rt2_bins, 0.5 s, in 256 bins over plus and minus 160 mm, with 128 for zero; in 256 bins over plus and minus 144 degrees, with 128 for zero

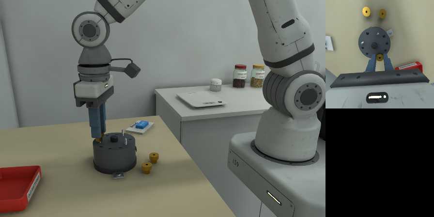R 522 -79 91, 0 0 -100, 42 91 0, 21. Base. Camera 552 519 343, -28 -90 -32, -96 29 1

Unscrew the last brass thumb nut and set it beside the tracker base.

0 129 129 142 128 128 124 228 128 128 128
